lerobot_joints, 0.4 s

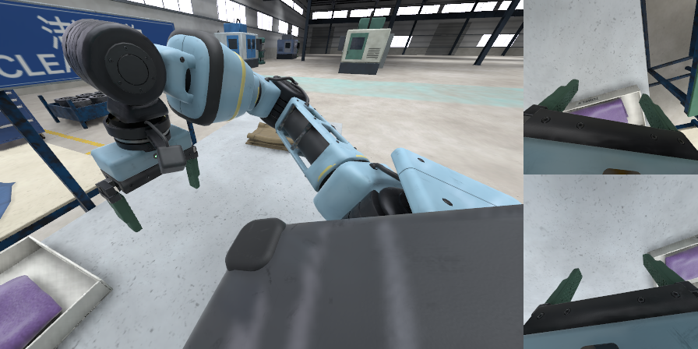R joints 139 53 -77 123 108 -105 82, 410 -227 216, 10 -1 -99, 15 99 0, 110. L joints 141 57 -81 124 109 -104 40, 407 247 210, 8 1 -100, 50 86 5, 110. Torso joints 341. Base. Head -68 36. Camera 169 -81 437, 30 -75 -59, -93 -38 0
{"right_j1.pos": 139.1, "right_j2.pos": 52.8, "right_j3.pos": -77.1, "right_j4.pos": 123.2, "right_j5.pos": 108.4, "right_j6.pos": -105.1, "right_j7.pos": 82.2, "right_grip.pos": 100, "left_j1.pos": 141.5, "left_j2.pos": 56.9, "left_j3.pos": -80.9, "left_j4.pos": 123.8, "left_j5.pos": 109.2, "left_j6.pos": -103.5, "left_j7.pos": 39.6, "left_grip.pos": 100, "t1.pos": 340.9, "forward.pos": 0.0, "left.pos": 0.0, "turn_left.pos": 0.0, "pan.pos": -67.9, "tilt.pos": 36.1}

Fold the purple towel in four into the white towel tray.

{"done": true}
